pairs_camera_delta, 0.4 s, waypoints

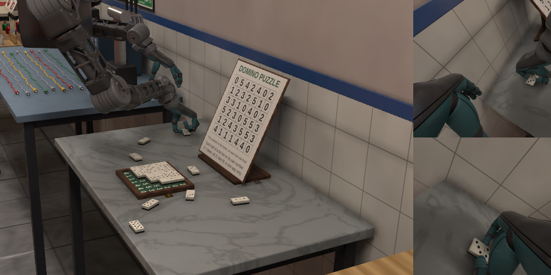R -81 -14 2262, -2 94 33, 95 -9 31, 11, tips 17 28 106, 18 64 108, 7 43 71, -10 40 63. L -170 -217 2372, -2 94 34, -100 -4 5, 96, tips 15 12 123, 21 -106 124, 4 -106 125, -13 -107 122. Camera 755, 2 -94 -34

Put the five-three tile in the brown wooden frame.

R: position x=-4 y=-26 z=-33 grip=-10 thumb thumb_x=+0 thumb_y=+6 thumb_z=-3 index index_x=+1 index_y=-8 index_z=-3 middle middle_x=+0 middle_y=+0 middle_z=-4 ring ring_x=+0 ring_y=+0 ring_z=-4 | L: position x=+0 y=+0 z=+0
